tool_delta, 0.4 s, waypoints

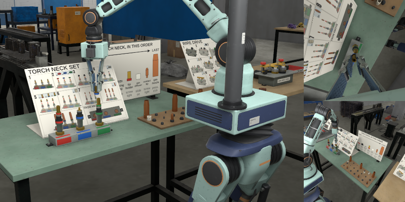R -228 383 1549, 0 100 0, 97 0 -25, 13. Base. Camera 586, 0 28 96, 100 0 0

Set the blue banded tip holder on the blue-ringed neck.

R434454525500499493487 B500500500
